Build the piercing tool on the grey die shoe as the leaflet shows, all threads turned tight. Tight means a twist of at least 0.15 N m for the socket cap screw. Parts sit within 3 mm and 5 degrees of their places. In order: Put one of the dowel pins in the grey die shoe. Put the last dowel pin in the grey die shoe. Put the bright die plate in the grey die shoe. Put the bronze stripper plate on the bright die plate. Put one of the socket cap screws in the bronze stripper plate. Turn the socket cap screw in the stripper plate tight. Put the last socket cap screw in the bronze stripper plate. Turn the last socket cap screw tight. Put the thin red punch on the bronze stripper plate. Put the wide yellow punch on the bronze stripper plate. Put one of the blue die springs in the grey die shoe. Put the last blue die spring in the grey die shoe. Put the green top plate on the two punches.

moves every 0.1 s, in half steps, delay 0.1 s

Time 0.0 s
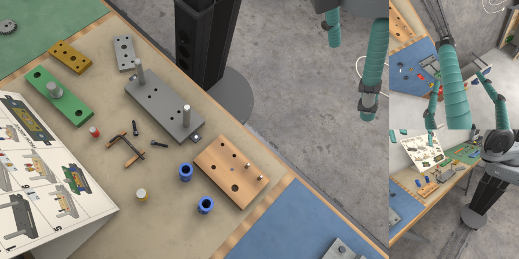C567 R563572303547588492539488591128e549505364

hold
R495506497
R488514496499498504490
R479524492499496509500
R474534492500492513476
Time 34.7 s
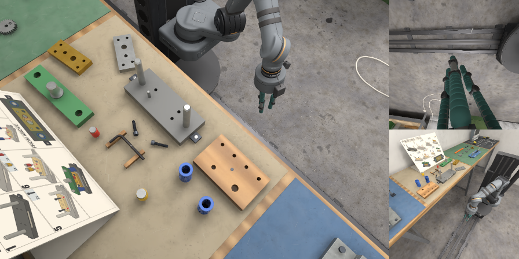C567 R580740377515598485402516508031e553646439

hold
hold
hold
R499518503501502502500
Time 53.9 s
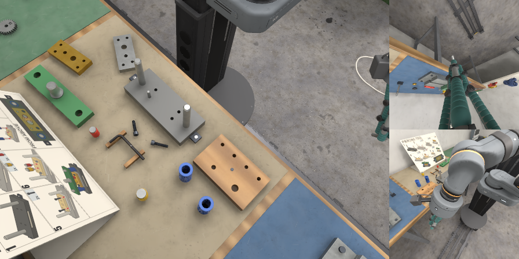C567 R612638308513589457570523567010e594559397

hold
hold
hold
R491494503
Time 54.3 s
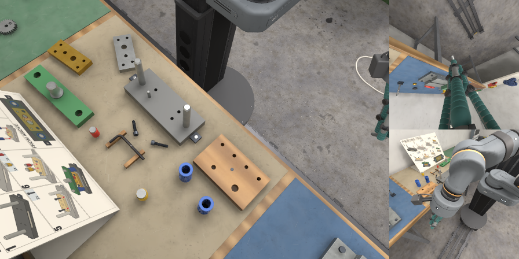C567 R612638308513589457570523567010e594559397

R476486504498502501500
R456482508496504501500
R439480512495504504500
R421476516494506506500
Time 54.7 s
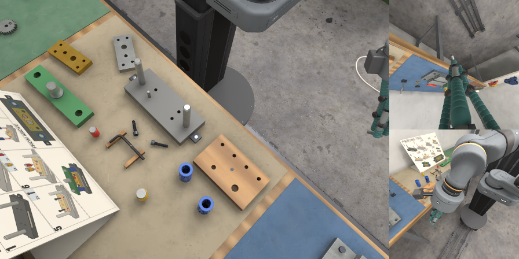C567 R605635309512588454571525566010e591556401

R406474516494508508500
R399474519496510512500
R395474520496512512500e485472526
R393476521498512513500e492472520
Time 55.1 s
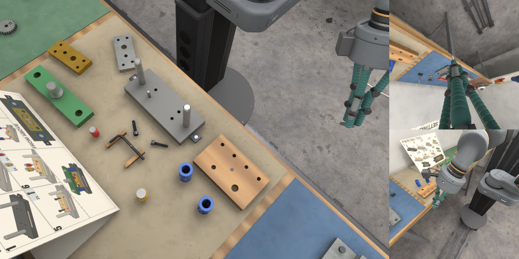C567 R585630313503586450573532560010e586551408

R393478521502512512500e494478508
R391478521506514511500e495484497
R391478521506514511500e491488492
R391478521507514508500e489492487
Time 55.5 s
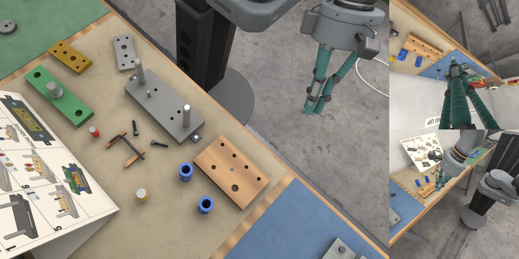C567 R561624318491586450576538553010e584547409

R391480521506512506500e489492478
R392482519503512503500e487492475
R392484519498512501500e483494474
R393488521493510498500e477498476
